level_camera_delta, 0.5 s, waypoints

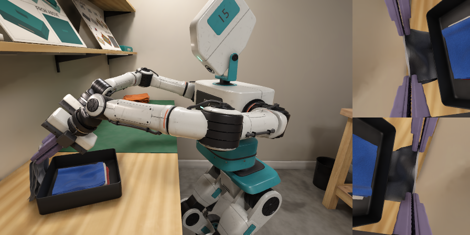R -432 291 606, -58 63 -52, -61 -76 -23, 2. L -391 291 499, -79 61 5, 61 76 24, 3. Base. Camera 443, 1 31 95, 100 -2 0

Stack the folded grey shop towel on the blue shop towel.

R615558544511499468503 L613558543511500468497 B500500500
